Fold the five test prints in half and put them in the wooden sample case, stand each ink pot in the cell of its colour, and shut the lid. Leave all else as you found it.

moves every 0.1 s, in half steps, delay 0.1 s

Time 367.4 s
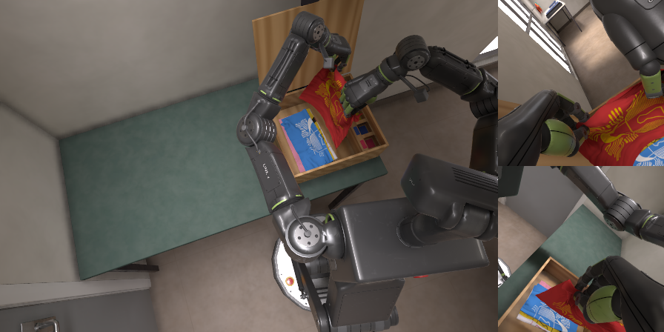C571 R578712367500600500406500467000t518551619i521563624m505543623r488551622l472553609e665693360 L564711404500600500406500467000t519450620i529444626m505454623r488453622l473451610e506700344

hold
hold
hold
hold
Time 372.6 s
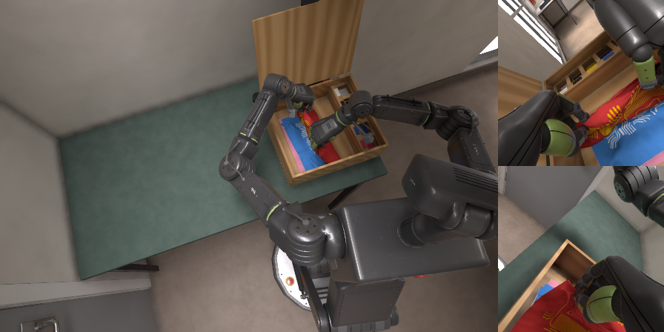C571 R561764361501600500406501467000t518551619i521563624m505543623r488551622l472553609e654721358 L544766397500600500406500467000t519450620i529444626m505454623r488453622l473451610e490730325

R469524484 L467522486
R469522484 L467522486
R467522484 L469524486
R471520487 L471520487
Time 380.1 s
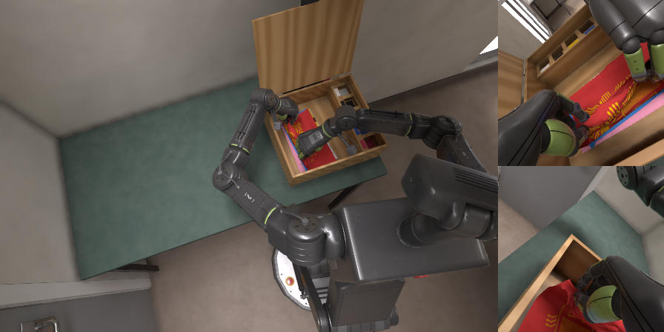C571 R552779358496600498406496467000t518551619i521563624m505543623r488551622l472553609e649729355 L533780393495600498406494467000t519449620i529443626m505454623r488453622l473451610e486733319

R511510503507500483500 L508508500507500485500
R517514505508500480500e484478510 L512512502508500481500
R520514504508502481500e489480509 L513510504506500481500
R520510504505502485500 L515508505505500483500
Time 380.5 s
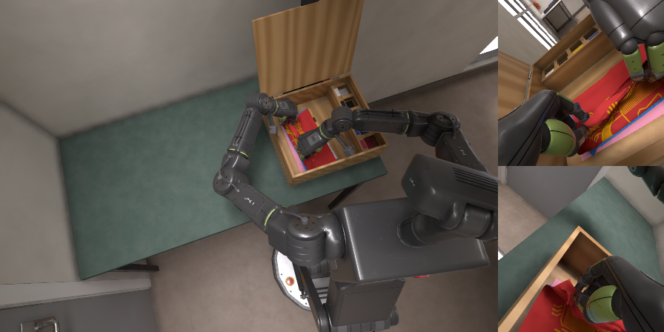C571 R555781359509600503406509467000t518551619i521563624m505543623r488551622l472553609e646726357 L535782394507600502406508467000t519450620i529443626m505454623r488453622l473451610e486736316

R522508504505500485500 L516506503507500485500
R523508507507500485500 L516504503507500485500
R522508504507500485500 L516504503507500485500
R522508504507500485500 L516504503505500485500
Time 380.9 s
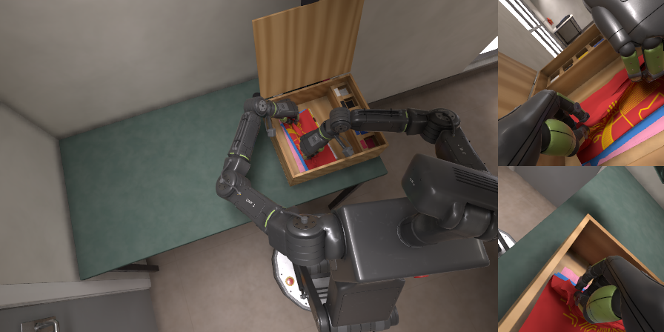C571 R560784361522597507408523468000t518551619i521563624m505543623r488551622l472553609e645723358 L539784395520598507408522468000t519450620i529443626m505454623r488453622l473451610e488741314

R521510506503500489500 L516504503503500489500
R521510506502500494500 L514506502
R520510504 L516504503
R518508503 L514504502
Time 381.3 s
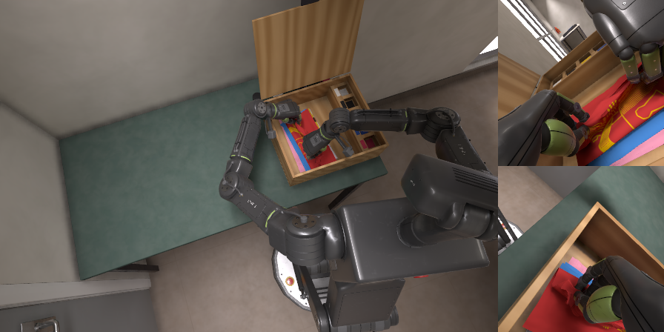C571 R564786363527596509410529468000t518551619i521563624m505543623r488551622l472553609e645723358 L541786396526596509409527468000t519450620i529443626m505454623r488453622l473451610e490743314

R514506502 L510502503
R509504498 L506500502
R505500497 L504498499
R502498499
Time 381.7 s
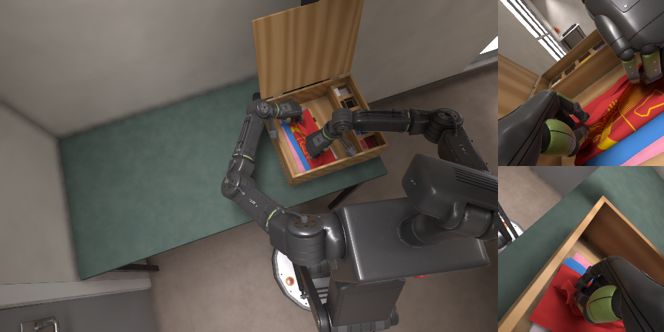C571 R567788363527596509410529468000t518551619i521563624m505543623r488551622l472553609e647724358 L543786397525596509409527468000t519450620i529443626m505454623r488453622l473451610e491743315

hold
hold
R501494498499500502500 L501494498
R499488498499500504500 L499490498499498504500
R497482495498500508500 L499486498498498506500
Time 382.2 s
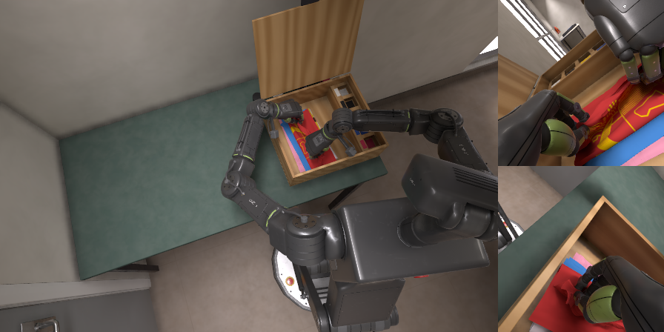C571 R566787363526596509409528468000t518551619i521563624m505543623r488551622l472553609e647723358 L543786397525596508409526468000t519450620i529443626m505454623r488453622l473451610e491743315

R494478494497500510500 L497482497497500510500
R490476493497500511500 L495480496497500511500
R488474492496500513500 L493480496496500513500
R488476492494500513500 L493480496496500513500
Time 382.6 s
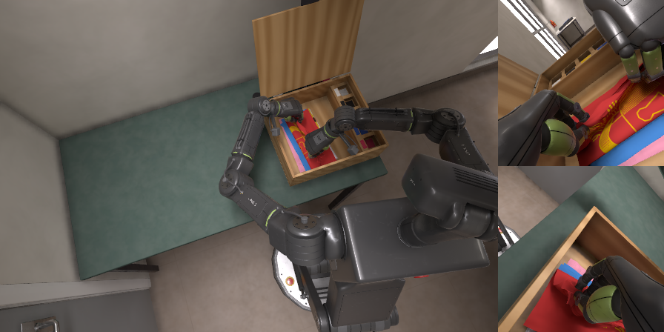C571 R564783362520598507408521468000t518551619i521563624m505543623r488551622l472553609e649723358 L542783397519598507408520467000t519450620i529443626m505454623r488453622l473451610e489741316

R485476493494500513500 L491482495497500511500
R484480491497500511500 L491482495497500511500
R482482490497500511500 L489482495497500511500
R478482489497500511500 L488482492497500511500
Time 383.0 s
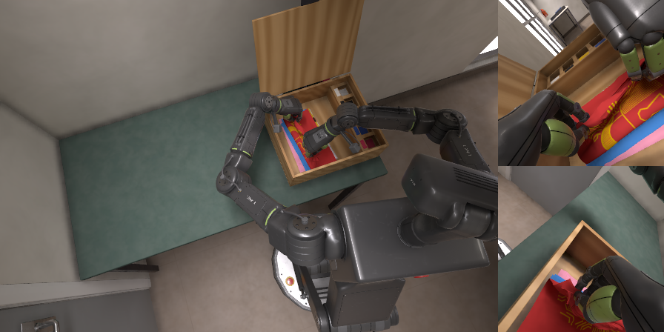C571 R560778361510599503406510467000t518551619i521563624m505543623r488551622l472553609e650724357 L539779396509600504406509466000t519450620i529443626m505454623r488453622l473451610e487736318

R476482489497500511500 L488484492497500511500e491478510
R475484486497500511500 L488486492497500511500
R476486489495500511500 L485486493497500511500
R478488489495500511500 L485490493495500511500
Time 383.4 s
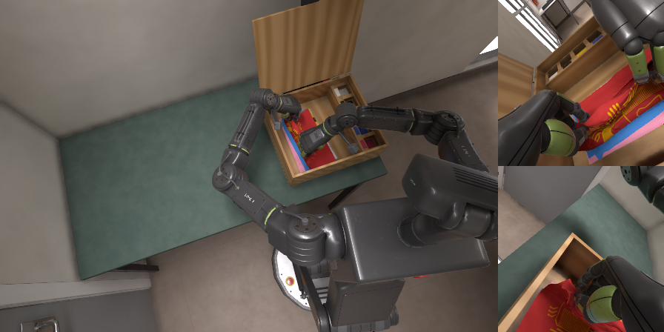C571 R554775359502600501406502466000t518551619i521563624m505543623r488551622l472553609e648726357 L536777394501600501406501466000t519449620i529443626m505454623r488453622l473451610e485733319

R480492490497500511500 L487492494495502511500
R482500490495500515500 L490500493495502515500
R484510491495502517500e505522489 L490508493495500517500
R490520493495502517500 L494516494493500517500
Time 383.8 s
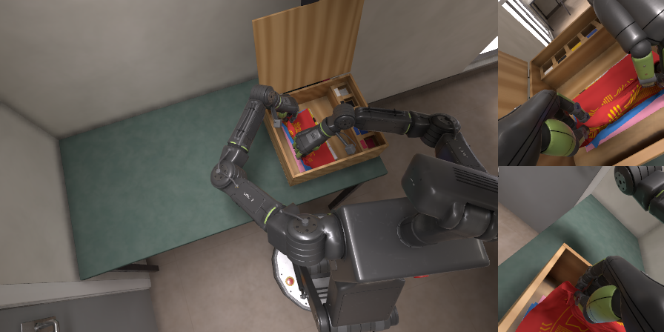C571 R549774357493600497406492467000t518551619i521563624m505543623r488551622l472553609e647729356 L532776393492600498406491467000t519449620i529443626m505454623r488453622l473451610e485731320

R494526494495500517500 L495522496495500517500
R497524497493500515500 L499522498495500515500
R501520498497500511500 L501518498497500511500
R501514498497500510500 L501512498498500508500
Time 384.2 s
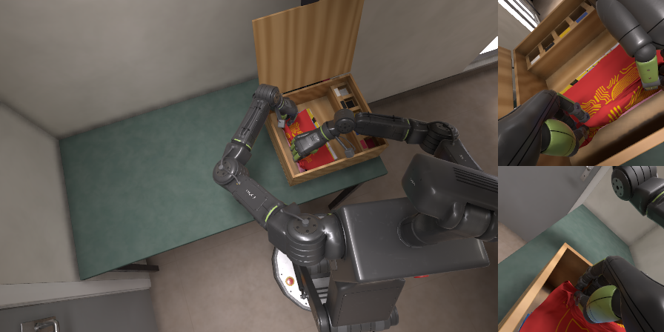C571 R546780356480598493408479468000t518551619i521563624m505543623r488551622l472553609e649736351 L530781392479597493408477467000t519449620i529443626m505454623r488453622l473451610e487730323

R501510498 L501510496498500506500
R501504498499500502500
hold
hold
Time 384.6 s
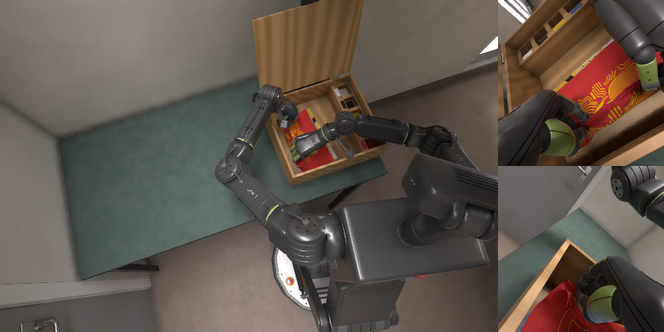C571 R546783356477597492409475468000t518551619i521563624m505543623r488551622l472553609e650738350 L530783392475597492409474468000t519449620i529443626m505454623r488453622l473451610e488730323

hold
R504498499501500498500 L504498499501500496500
R508498500502500494500 L506498500502500492500
R512498502503500489500 L506498500505500489500
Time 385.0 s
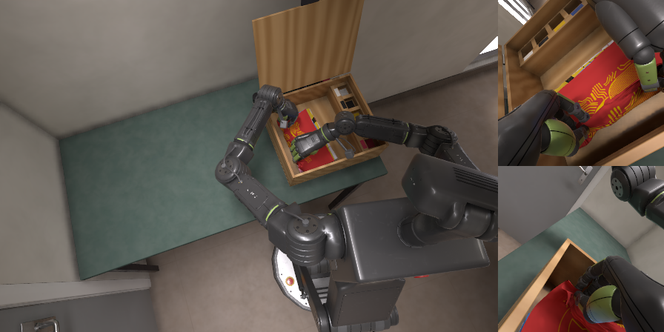C571 R547783356479597492408477468000t518551619i521563624m505543623r488551622l472553609e650737351 L530783392478597492408477468000t519449620i529443626m505454623r488453622l473451610e488731323

R516500503507500485500 L508498500506500487500
R518500503507500483500 L510498501505500483500
R520500504508500481500 L510498503506500481500
R520502504508500480500 L512500502508500480500
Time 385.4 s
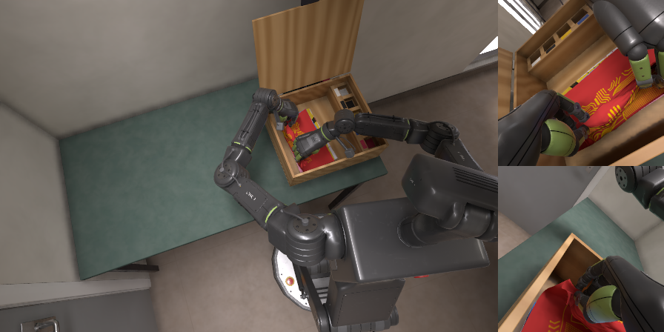C571 R550783358489599496406488467000t518551619i521563624m505543623r488551622l472553609e649734353 L532783393489599496406488467000t519449620i529443626m505454623r488453622l473451610e487733321

R520504504508500480500 L512502502508500480500
R522504504506500479500 L512502502508500480500
R521504506506500479500 L512502502508500480500
R519506506508500480500 L512502502508500480500
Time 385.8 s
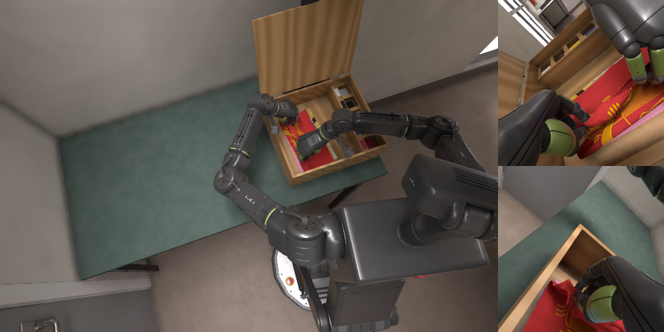C571 R555784359505600501406505467000t518551619i521563624m505543623r488551622l472553609e647729355 L535784394504600502406505467000t519449620i529443626m505454623r488453622l473451610e486736317

R520506504508500480500 L511502503506500479500
R520506504508500481500e489480509 L512504502506500481500
R519506506507500485500l500499500e491482508 L512504502507500485500
R517508505505500489500 L512504502505500489500
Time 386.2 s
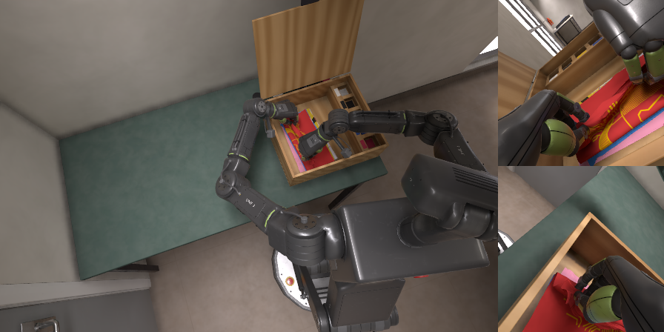C571 R559786361521598507408522467000t518551619i521563624m505543623r488551622l472553609e644724358 L538786395520598507408522468000t519449620i529443626m505454623r488453622l473451610e488741314

R514506502503500490500 L510502501503500490500
R513506500502500492500 L508502500502500494500
R508504500 L506500500501500496500
R506500500501500498500 L504498499
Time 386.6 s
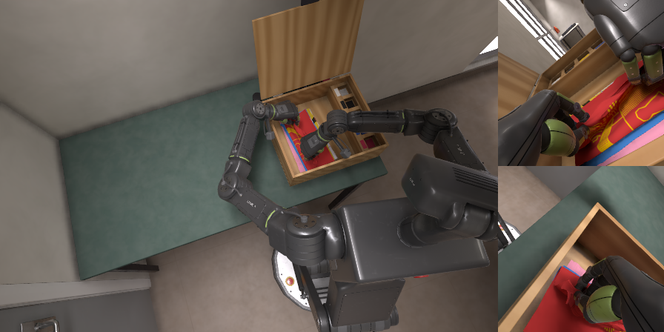C571 R562788362526596509409527468000t518551619i521563624m505543623r488551622l472552609e643724358 L540786396525596509409527468000t519449620i529443626m505454623r488453622l473451610e489742314

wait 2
L502498499
hold
R503500497499500504500 L502498499499500502500
R503500497498500506500 L504500499499500504500
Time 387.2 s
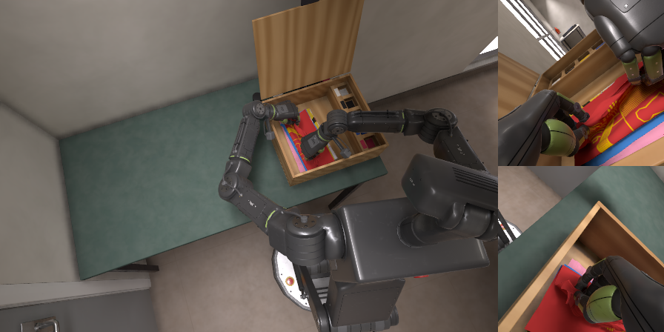C571 R562788362526596509410528468000t518551619i521563624m505543623r488551622l472552609e643724358 L540787396526596509409527468000t519449620i529443626m505454623r488453622l473451610e489743314

R504500499498502508500 L506500500498500508500
R506502500497502511500 L508502500497498511500
R508504500495500515500 L508504500495500515500
R509504498495500515500 L508504500495500517500
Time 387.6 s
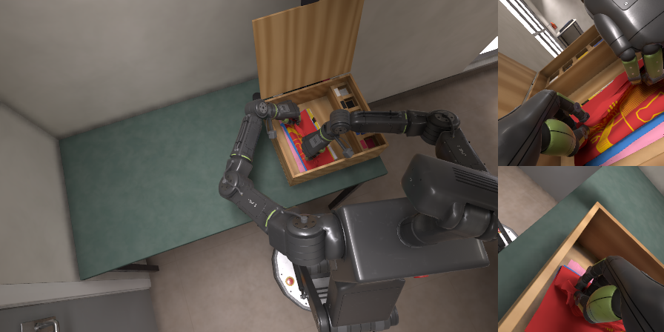C571 R562789362519598507407520468000t518551619i521563624m505543623r488551622l472552609e648726357 L541788396519598507408520467000t519449620i529443626m505454623r488453622l473451610e490741316

R508504500495500517500 L508504500495500517500
R506504500493500517500 L506504500495500515500
R506504500495500515500 L504502499495500515500
R504502499496500513500 L504502499496500513500
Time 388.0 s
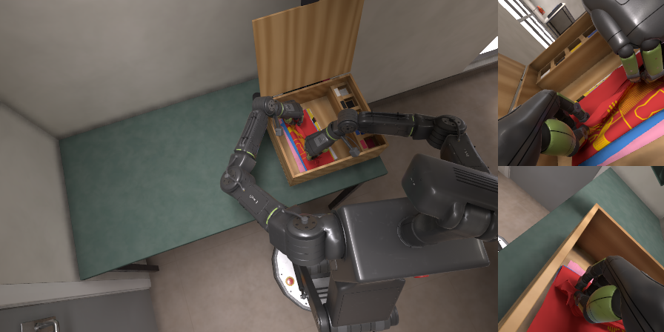C571 R563790362508600503406509467000t518551619i521563624m505543623r488551622l472552609e653729355 L541789396508600503406509467000t519449620i529443626m505454623r488453622l473451610e491740318

R504502499497500510500 L504500499497500510500
R505502497498500506500 L502500499498500506500
L501500498499500504500
R501498498499500502500 Li491521491
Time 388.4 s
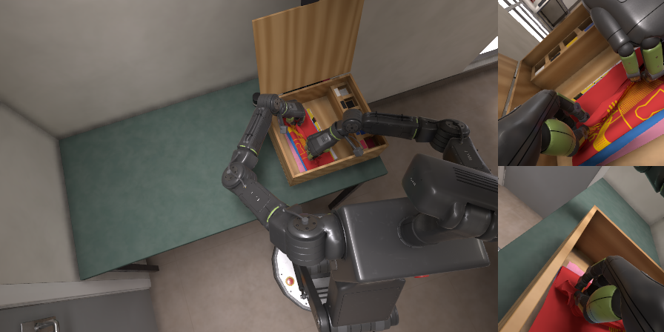C571 R564791362501600501406501467000t518551619i521563624m505543623r488551622l472552609e656732353 L542790396500600501406500467000t519449620i529443626m505454623r488453622l473451610e492738321

hold
hold
Lt501480489i495523490
hold
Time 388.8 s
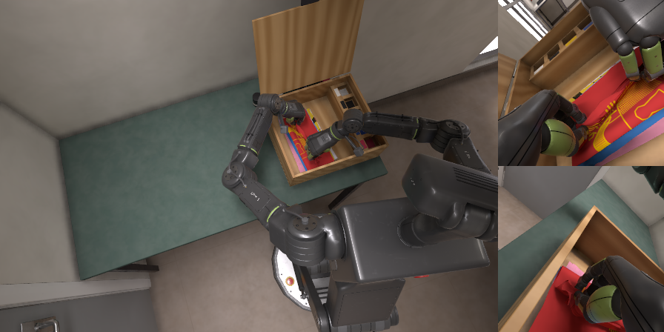C571 R564791362500600501406500467000t518551619i521563624m505543623r488551622l472552609e656732353 L541790396500600500406500467000t518449620i523441627m504454623r488453622l473451610e492738321

hold
Lt500480488m500506497
hold
hold
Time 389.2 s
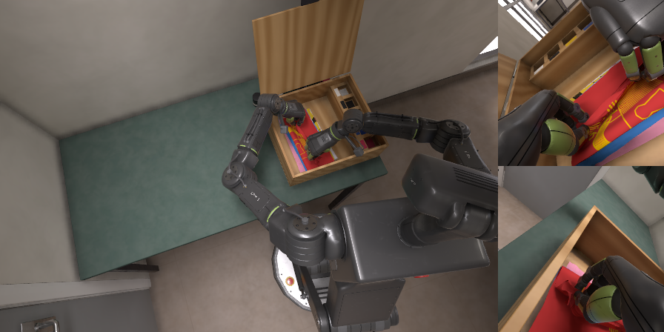C571 R564791362500600500406500467000t518551619i521563624m505543623r488551622l472552609e656732353 L541790396500600500406500467000t519449620i528443627m504456622r488453622l473451610e492738321

hold
R502500499 L501500498
hold
R502502499 L502502499
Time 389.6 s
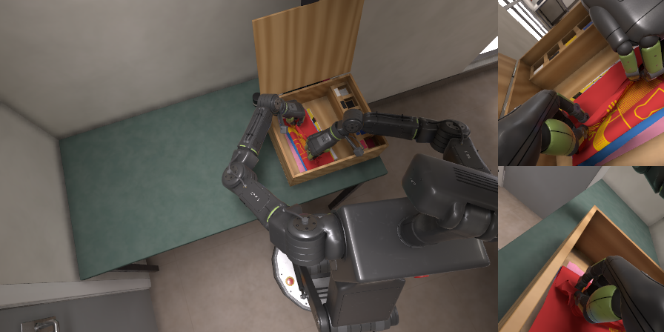C571 R564791362500600501406500467000t518551619i521563624m505543623r488551622l472552609e656732353 L541790396500600500406500467000t519448620i528443626m504457622r488453622l473451610e492738321

hold
R501500496 L501500498
R501500496 L501500498
L501502498
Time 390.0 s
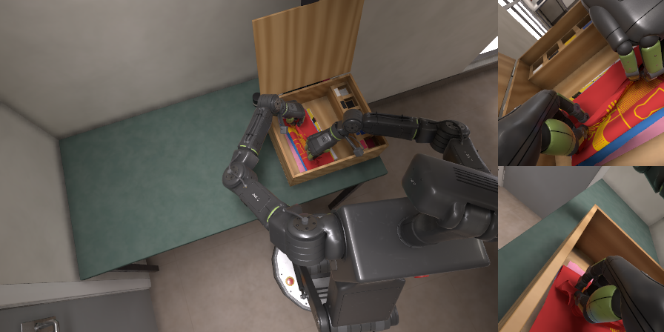C571 R564792362500600501406500467000t518551619i521563624m505543623r488551622l472552609e656732353 L541791396500600500406500467000t519448620i528443626m504457622r488453622l473451610e492739321

R501500498
R501502498 L502500499
R502502499 L502500499
L501500498
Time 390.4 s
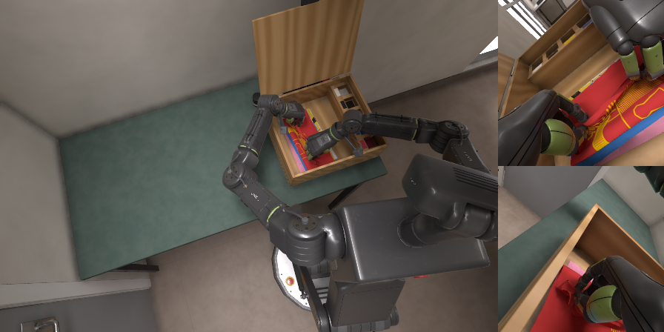C571 R564792362500600501406500467000t518551619i521563624m505543623r488551622l472552609e656733352 L542791396500600500406500467000t519448620i528443626m504457622r488453622l473451610e493739321

R502500499 L501500498
L501500498
hold
hold
hold
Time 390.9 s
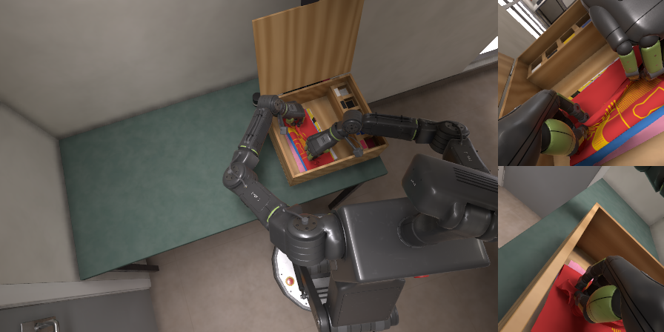C571 R564793362500600500406500467000t518551619i521563624m505543623r488551622l472552609e656733352 L541792396500600500406500467000t519448620i528443626m504457622r488453622l473451610e493739321

L501500498
R501500498
hold
R503502497
L502500499
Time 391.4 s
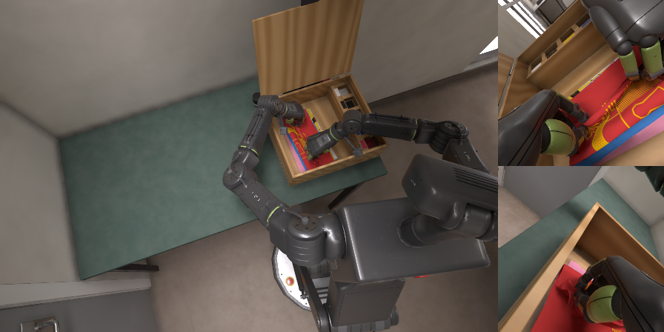C571 R564793362500600500406500467000t518551619i521563624m505543623r488551622l472552609e656733352 L541792396500600500406500467000t519448620i528443626m504457622r488453622l473451610e493739321

R501500498
R501500498
L501500498
R502500499
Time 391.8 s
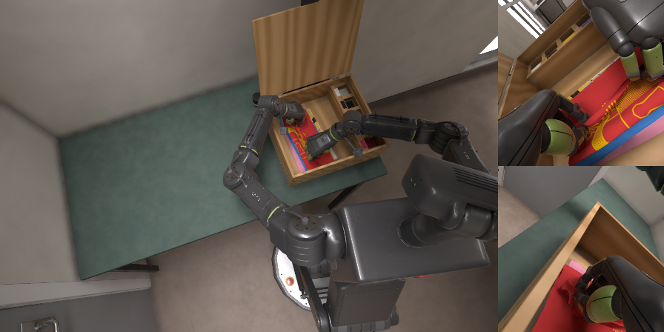C571 R564794362500600500406500467000t518551619i521563624m505543623r488551622l472552609e656733352 L542792396500600500406500467000t519448620i528443626m504457622r488453622l473451610e493739321

R502502499
hold
R501500498
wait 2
Lt496503501i494506497m500492501r501493500l499495500
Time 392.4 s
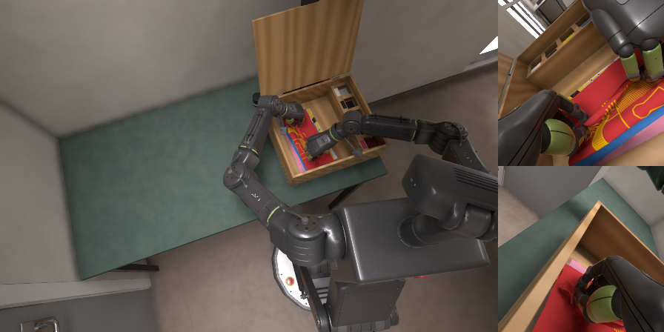C571 R564794362500600500406500467000t518551619i521563624m505543623r488551622l472552609e656734352 L542792396500600500406500467000t519448620i528443626m504457622r488453622l473451610e493739321

Lt495508503i499493500m500493500l500494500
Li498493500m500493500r501493500l500494500
Li498493500m501493500r500493500l500493500
Li497493500m501492501r500493500l500492500
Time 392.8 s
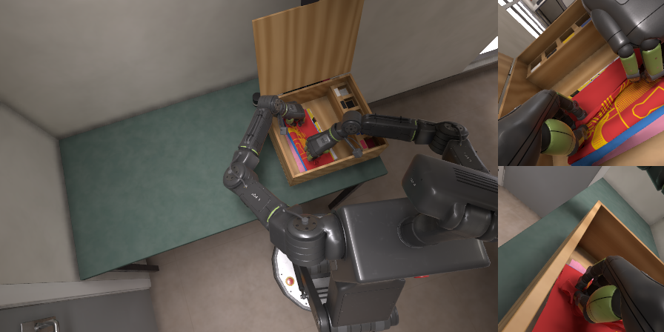C571 R564794362500600500406500467000t518551619i521563624m505543623r488551622l472552609e656734352 L541792396500600500406500467000t519449620i525436626m504451621r489445622l473444610e493739321

Li497493500m500491502r500493499l500491500
Li497493499m500490502r500493499l500490500
Li498493499m500490503r500492500l501489500
Li499492499m500490502r499491501l500489500
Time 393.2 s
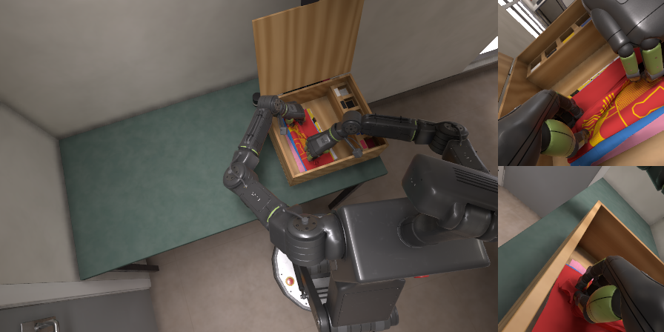C571 R564794362500600500406500467000t518551619i521563624m505543623r488551622l472552609e656734352 L541792396500600500406500467005t515455622i522430626m504441623r489437621l473434610e493739321

Lm500489502r499490501l500491500
Lm500490501r499491500
Lm500491501
hold
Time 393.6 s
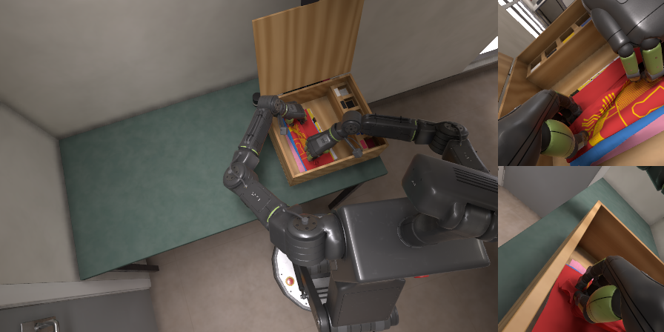C571 R564794362500600500406500467000t518551619i521563624m505543623r488551622l472552609e656734352 L541793396500600500406500467015t514456622i521423625m504429625r488426622l473423610e493739321

hold
Rt496495502i500499501m500507501r500507500l500506500
Rt494476505
Rl500506500
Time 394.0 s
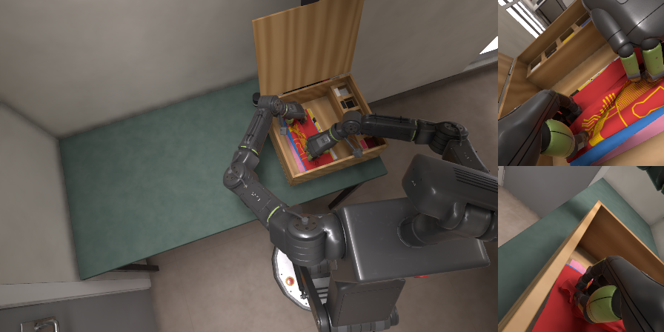C571 R564794362500600500406500467000t518551619i521564625m505544622r488554622l472555609e656734352 L541792396500600500406500467017t514456622i521423625m504425625r487424621l473423610e493739321

Rt494477504m499509502r500502500
Rt495482501m499509502
hold
Rm500504501
